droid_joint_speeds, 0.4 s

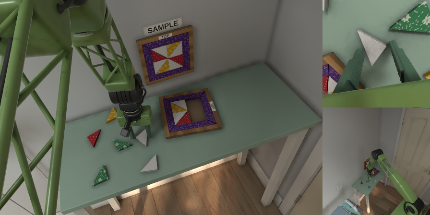R joints 3 61 100 0 20 0, 883 -45 14, 0 0 -100, 4 100 0, 52. Torso joints 816. Base. Camera 333 -200 759, 67 8 -74, -2 -99 -12

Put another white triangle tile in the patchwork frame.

[0.00, 0.02, -0.01, 0.00, -0.01, 0.00, 0.87, 0.000, 0.000, 0.000, 0.000]
